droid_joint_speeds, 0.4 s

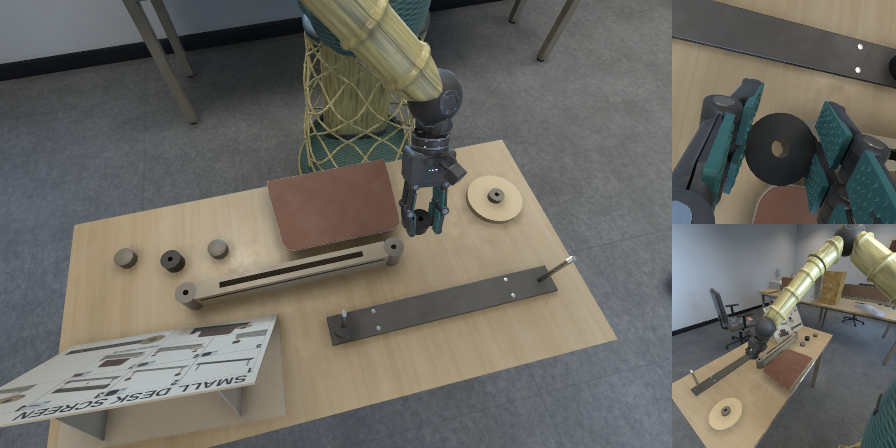R joints 126 13 44 115 72 49 103, 733 26 897, 52 -1 -85, 6 -100 5, 40. Torso joints 586. Base. Camera 1043 -153 1507, -46 2 -89, 7 100 -1

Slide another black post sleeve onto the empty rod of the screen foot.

[-0.07, -0.19, 0.16, -0.31, 0.19, -0.16, -0.45, 0.72, 0.000, 0.000, 0.000, 0.000]
